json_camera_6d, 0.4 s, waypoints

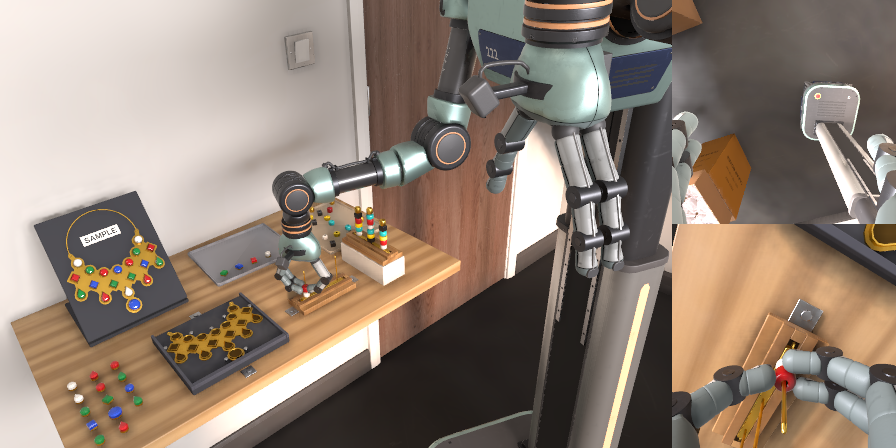R -66 143 1183, 8 87 49, -93 -12 35, 8, tips 0 -14 130, 12 7 130, -12 13 131. L 180 -10 485, 8 87 49, -29 -45 84, 126, tips 0 75 145, 12 -74 147, -12 -74 147. Base. Camera 739, -8 -87 -49
{"right": {"position": [-0.066, 0.143, 1.183], "rotation": [-0.366, 0.485, -0.794, -0.927, -0.122, 0.354], "gripper": 0.008, "thumb": [0.000, -0.014, 0.130], "index": [0.012, 0.007, 0.130], "middle": [-0.012, 0.013, 0.131]}, "left": {"position": [0.180, -0.010, 0.485], "rotation": [-0.953, 0.210, -0.218, -0.293, -0.454, 0.841], "gripper": 0.126, "thumb": [0.000, 0.075, 0.145], "index": [0.012, -0.074, 0.147], "middle": [-0.012, -0.074, 0.147]}, "base": [0.000, 0.000, 0.000]}

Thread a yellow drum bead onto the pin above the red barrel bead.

{"right": {"position": [-0.070, 0.093, 1.165], "rotation": [-0.365, 0.482, -0.797, -0.928, -0.121, 0.352], "gripper": 0.021, "thumb": [0.000, -0.019, 0.130], "index": [0.012, 0.018, 0.130], "middle": [-0.012, 0.018, 0.131]}, "left": {"position": [0.181, -0.011, 0.486], "rotation": [-0.953, 0.209, -0.219, -0.293, -0.453, 0.842], "gripper": 0.126, "thumb": [0.000, 0.075, 0.145], "index": [0.012, -0.074, 0.147], "middle": [-0.012, -0.074, 0.147]}, "base": [0.000, 0.000, 0.000]}
